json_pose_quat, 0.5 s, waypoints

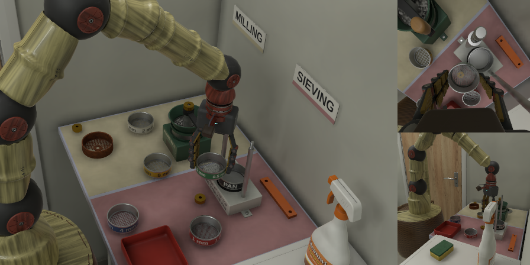R 544 31 121, -1 0 -100, 69 -73 -1, 79. Camera -75 -809 1088, 43 64 -64, 86 -51 7
{"arm": {"position": [0.544, 0.031, 0.121], "rotation": [0.002, -0.929, -0.369, 0.007], "gripper": 0.079}}

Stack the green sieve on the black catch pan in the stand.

{"arm": {"position": [0.608, 0.016, 0.114], "rotation": [-0.001, -0.929, -0.369, 0.004], "gripper": 0.075}}
